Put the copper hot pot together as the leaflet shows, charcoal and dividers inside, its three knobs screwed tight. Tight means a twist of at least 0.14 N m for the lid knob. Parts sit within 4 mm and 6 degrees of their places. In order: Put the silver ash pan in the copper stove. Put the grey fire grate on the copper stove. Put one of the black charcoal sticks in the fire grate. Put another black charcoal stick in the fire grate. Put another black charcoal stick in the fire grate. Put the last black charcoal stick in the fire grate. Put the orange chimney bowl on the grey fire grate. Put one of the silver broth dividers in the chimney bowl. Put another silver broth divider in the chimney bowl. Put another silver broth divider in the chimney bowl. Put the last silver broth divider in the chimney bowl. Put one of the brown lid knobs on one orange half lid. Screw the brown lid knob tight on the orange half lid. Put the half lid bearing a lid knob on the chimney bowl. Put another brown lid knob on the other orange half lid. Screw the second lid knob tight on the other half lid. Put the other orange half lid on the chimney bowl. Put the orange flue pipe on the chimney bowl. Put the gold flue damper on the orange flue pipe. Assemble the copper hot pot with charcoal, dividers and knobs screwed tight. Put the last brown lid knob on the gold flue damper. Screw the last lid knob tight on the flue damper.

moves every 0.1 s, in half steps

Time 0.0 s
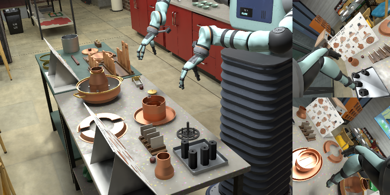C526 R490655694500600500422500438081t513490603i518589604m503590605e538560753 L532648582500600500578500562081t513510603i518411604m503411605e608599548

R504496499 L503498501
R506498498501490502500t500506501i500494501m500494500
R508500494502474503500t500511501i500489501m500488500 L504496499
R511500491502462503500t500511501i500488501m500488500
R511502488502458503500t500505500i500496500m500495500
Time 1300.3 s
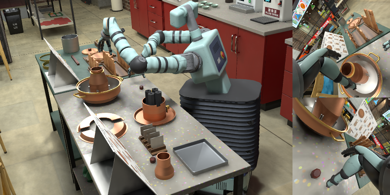C526 R469714770500600500405500532081t513489603i518589604m504590605e511672837 L430659735500600501564500424081t513511603i518411604m503410606e478656669

B523476501
B518481501
B509491500
hold
hold
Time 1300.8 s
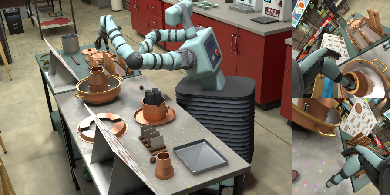C526 R464714782500600500405500532081t513489603i518589604m504590605e506672847 L425659747500600500565500424081t513511603i518411604m503410606e475656678

hold
hold
hold
hold
hold
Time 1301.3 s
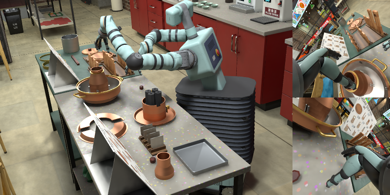C526 R464714782500600500405500532081t513489603i518589604m504590605e507672847 L425659747501600500565500424081t513511603i518411604m503410606e475656679

hold
hold
hold
hold
hold
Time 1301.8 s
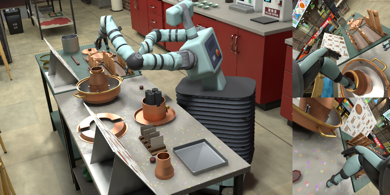C526 R464714782500600500405500532081t513489603i518589604m504590605e507672847 L425659747501600500565500424081t513511603i518411604m503410606e475656678

hold
hold
hold
hold
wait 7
B498502500
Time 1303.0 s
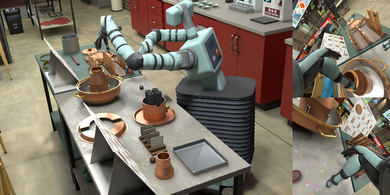C526 R464714782500600500405500532081t513489603i518589604m504590605e507672847 L425659747501600500565500424081t513511603i518411604m503410606e475656678

B490510500
B480520499
B476524499
B479521500
B488512500
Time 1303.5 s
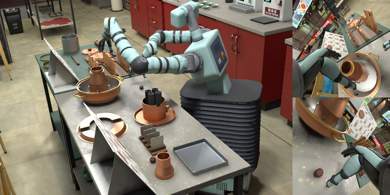C526 R471713767500600501405499532081t513489603i518589604m504590605e512672834 L432659731500600501565501424081t513511603i518411604m503410606e480656666

hold
hold
hold
hold
hold
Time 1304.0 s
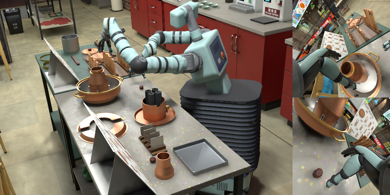C526 R470714769500600500405500532081t513489603i518589604m504590605e512672834 L431659733500600501565500424081t513511603i518411604m503410606e480656665

hold
hold
hold
hold
hold
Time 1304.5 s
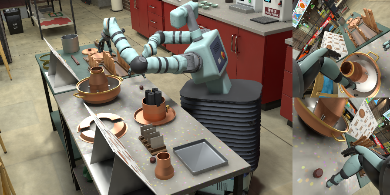C526 R470714769500600500405500532081t513489603i518589604m504590605e512672834 L431659734501600500564500424081t513511603i518411604m503410606e480656665

L504496499
hold
B502498500
B509490500
B519480501
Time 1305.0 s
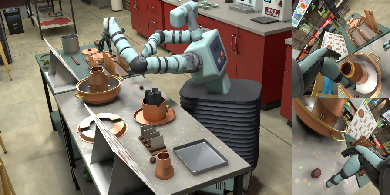C526 R469714771500600501405500532081t513489603i518589604m504590605e511672836 L430659736500600501565501424081t513511603i518411604m503410606e479656668

B525474501
B524474500
B516482500
hold
hold
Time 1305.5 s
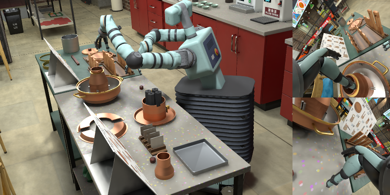C526 R464714785500600499405500532081t513489603i518589604m504590605e506672849 L425659750500600500565500424081t513511603i518411604m503410606e475656680

hold
hold
hold
hold
hold
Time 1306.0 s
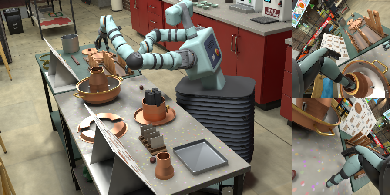C526 R464714784500600500405500532081t513489603i518589604m504590605e506672849 L425660749501600500565500424081t513511603i518411604m503410606e474656681

hold
hold
hold
hold
hold
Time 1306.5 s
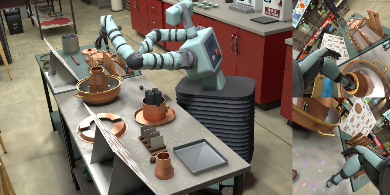C526 R464714784500600500405500532081t513489603i518589604m504590605e506672849 L425659749501600500565500424081t513511603i518411604m503410606e475656681

hold
hold
hold
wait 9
B497503500
B489512500
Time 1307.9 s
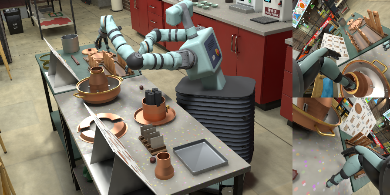C526 R464714784500600500405500532081t513489603i518589604m504590605e507672848 L425659749501600500565500424081t513511603i518411604m503410606e475656680

B480523499
B475528499
B477524499
B486514499
hold
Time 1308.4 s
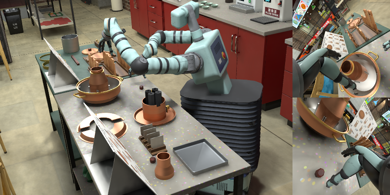C526 R470713767500600501405499532081t513489603i518589604m504590605e512672834 L431659732500600502564501424081t513511603i518411604m503410606e480656666

hold
hold
hold
hold
hold
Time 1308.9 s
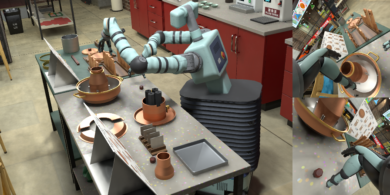C526 R470714769500600500405500532081t513489603i518589604m504590605e512672834 L431659733500600501564500424081t513511603i518411604m503410606e480656665

hold
hold
hold
hold
hold
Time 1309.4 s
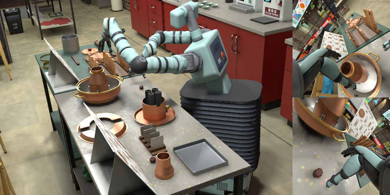C526 R470714769500600500405500532081t513489603i518589604m504590605e512672834 L431659734501600501564500423081t513511603i518411604m503410606e480656666

hold
B501499500
B507493500
B516483500
B523476501
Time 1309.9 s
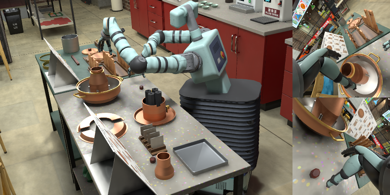C526 R468714773500600501405500532081t513489603i518589604m504590605e511672839 L429659737500600501564501423081t513511603i518411604m503410606e478656671

B524475501
B518482500
hold
hold
hold
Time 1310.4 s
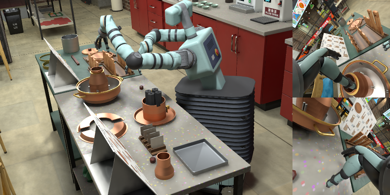C526 R464714783500600500405500532081t513489603i518589604m504590605e507672848 L425659748500600500564500424081t513511603i518411604m503410606e475656679

hold
hold
hold
hold
hold
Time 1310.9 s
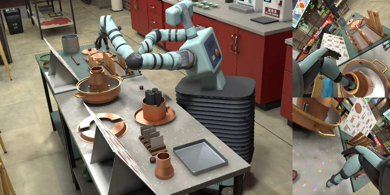C526 R464714784500600500405500532081t513489603i518589604m504590605e507672848 L425659748501600500564500424081t513511603i518411604m503410606e474656680

R504496499
hold
hold
hold
hold
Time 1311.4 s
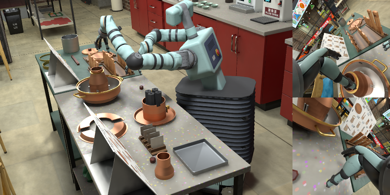C526 R464714783500600500405500532081t513489603i518589604m504590605e507672848 L425659748501600500564500424081t513511603i518411604m503410606e474656680

hold
hold
hold
hold
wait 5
B494506500
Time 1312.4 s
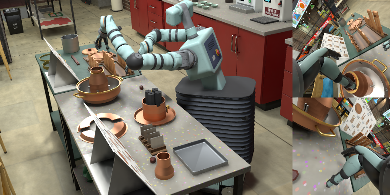C526 R464714783500600500405500532081t513489603i518589604m504590605e507672848 L425659748501600501564500424081t513511603i518411604m503410606e474656680

B483516500
B475523499
B474525499
B479520500
hold
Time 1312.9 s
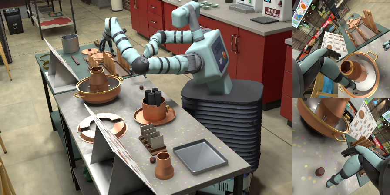C526 R472713767500600501405499532081t513489603i518589604m504590605e513672834 L433659731500600501564501424081t513511603i518411604m503410606e481656665

hold
hold
hold
hold
hold
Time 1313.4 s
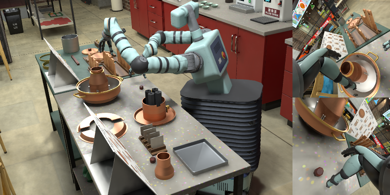C526 R471714768500600500405500532081t513489603i518589604m504590605e513672833 L432659733500600501564500424081t513511603i518411604m503410606e481656665

hold
L500500507
hold
hold
hold
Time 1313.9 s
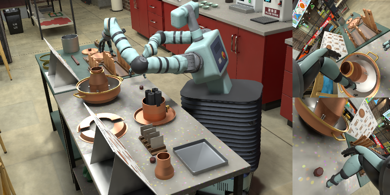C526 R471714769500600500405500532081t513489603i518589604m504590605e513672834 L431660734501600500564500423081t513511603i518411604m503410606e481656665

hold
hold
B504497500
B514489500
B524480501
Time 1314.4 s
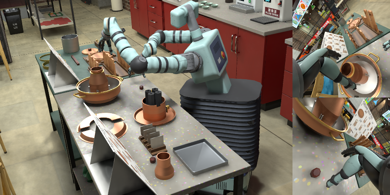C526 R469714772500600501405500532081t513489603i518589604m504590605e512672837 L430659737500600501564501424081t513511603i518411604m503410606e479656668

B528477501
B524481500
B513490500
hold
hold
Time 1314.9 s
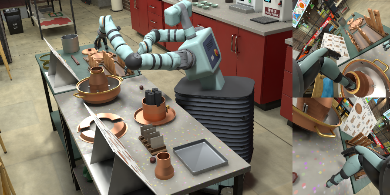C526 R463714782500600500405500532081t513489603i518589604m504590605e505672847 L424659747500600501565500424081t513511603i518411604m503410606e474656678

hold
hold
hold
hold
hold
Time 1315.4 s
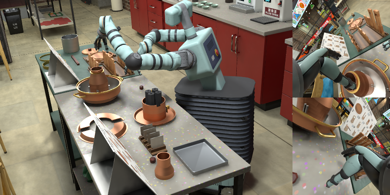C526 R463714783500600500405500532081t513489603i518589604m504590605e506672847 L424660747501600500564500424081t513511603i518411604m503410606e473656679

hold
hold
hold
hold
hold
hold
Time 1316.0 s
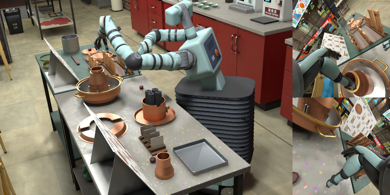C526 R463714782500600500405500532081t513489603i518589604m504590605e506672847 L424660747501600501565500424081t513511603i518411604m503410606e473656679

hold
hold
hold
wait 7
B496504500
B487512501
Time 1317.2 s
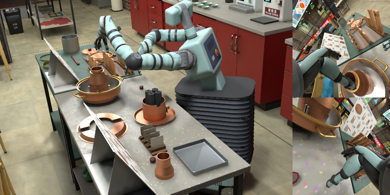C526 R463714782500600500405500532081t513489603i518589604m504590605e506672846 L424660747501600500565500424081t513511603i518411604m503410606e474656678

B478520501
B475524501
B480520501
B490510501
hold
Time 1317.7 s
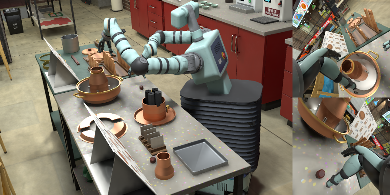C526 R470713766500600501405499532081t513489603i518589604m504590605e511672833 L431659730500600502565501424081t513511603i518411604m503410606e480656665

hold
hold
hold
hold
hold
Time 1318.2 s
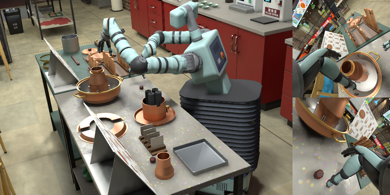C526 R469714768500600500405500532081t513489603i518589604m504590605e511672833 L430659732500600501565500424081t513511603i518411604m503410606e480656664

hold
hold
hold
hold
hold
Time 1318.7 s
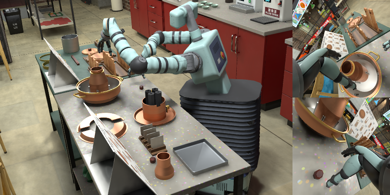C526 R469714768500600500405500532081t513489603i518589604m504590605e511672833 L430659733501600501565500424081t513511603i518411604m503410606e480656665

hold
B501499500
B508492500
B518482499
B525476498
